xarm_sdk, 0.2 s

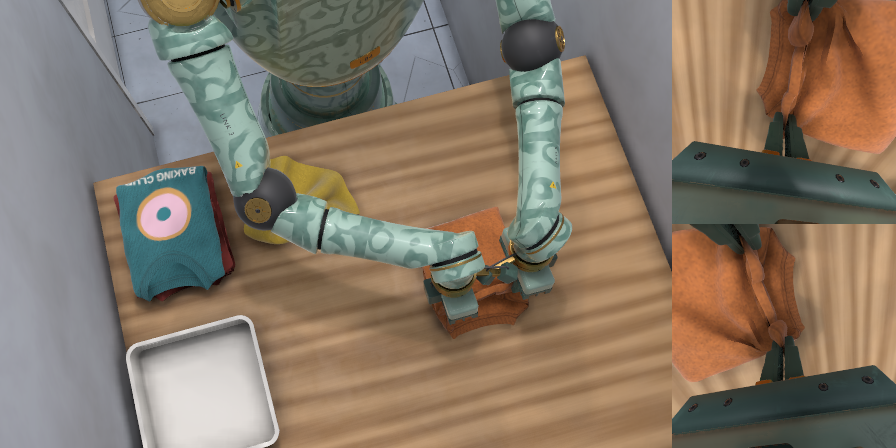R 575 -84 63, 24 0 -97, 93 -28 23, 5. L 601 34 59, 21 -7 -98, -94 27 -22, 5. Base. Camera 630 -334 1302, -22 12 -97, 52 86 -1
right.set_servo_cartesian([575.5, -83.5, 62.8, 166.7, -3.7, 74.2])
right.set_gripper_position(36)
left.set_servo_cartesian([600.5, 34.1, 58.9, -167.5, -0.3, -106.3])
left.set_gripper_position(41)
base.move(0.0, 0.0, 0.0)

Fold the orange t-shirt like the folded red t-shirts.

right.set_servo_cartesian([578.3, -83.8, 54.3, 167.4, -4.0, 74.0])
right.set_gripper_position(24)
left.set_servo_cartesian([602.8, 33.0, 50.3, -168.1, 0.1, -106.3])
left.set_gripper_position(32)
